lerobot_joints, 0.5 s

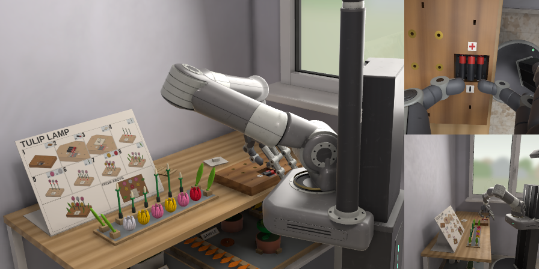R joints -33 62 -92 136 46 71 82, 320 -277 864, -7 -18 -98, -94 35 0, 19, tips 0 -23 158, 30 107 170, 0 20 160, -30 106 171. Torso joints 676. Base. Camera -342 1381 1608, 45 -83 -33, -89 -46 -6
{"j1.pos": -32.9, "j2.pos": 61.9, "j3.pos": -92.2, "j4.pos": 135.9, "j5.pos": 46.2, "j6.pos": 71.4, "j7.pos": 81.8, "grip.pos": 13, "thumb_x.pos": 0.0, "thumb_y.pos": -22.7, "thumb_z.pos": 157.7, "index_x.pos": 30.3, "index_y.pos": 106.7, "index_z.pos": 170.3, "middle_x.pos": 0.0, "middle_y.pos": 19.7, "middle_z.pos": 160.5, "ring_x.pos": -30.3, "ring_y.pos": 105.7, "ring_z.pos": 170.6, "t1.pos": 676.0, "forward.pos": 0.0, "left.pos": 0.0, "turn_left.pos": 0.0}

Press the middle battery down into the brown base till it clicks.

{"j1.pos": -33.6, "j2.pos": 61.1, "j3.pos": -94.2, "j4.pos": 135.3, "j5.pos": 43.4, "j6.pos": 72.7, "j7.pos": 82.4, "grip.pos": 11, "thumb_x.pos": 0.0, "thumb_y.pos": -21.6, "thumb_z.pos": 157.6, "index_x.pos": 30.3, "index_y.pos": 124.2, "index_z.pos": 157.4, "middle_x.pos": 0.0, "middle_y.pos": 18.9, "middle_z.pos": 160.3, "ring_x.pos": -30.3, "ring_y.pos": 123.4, "ring_z.pos": 157.9, "t1.pos": 675.9, "forward.pos": 0.1, "left.pos": 0.0, "turn_left.pos": 0.0}
